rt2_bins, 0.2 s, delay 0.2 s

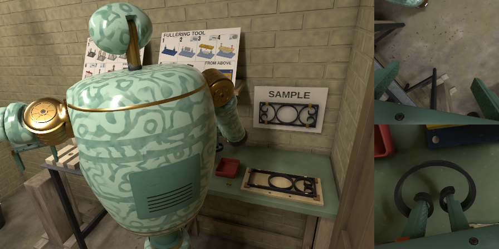R 417 -426 60, 1 -3 -100, 61 79 -2, 28. L 335 387 260, 0 0 -100, 0 100 0, 110. Base. Camera -638 107 741, 85 -31 -42, -38 -92 -9

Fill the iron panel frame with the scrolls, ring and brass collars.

0 91 116 128 125 126 178 254 128 128 128 128 128 128 0 128 128 128
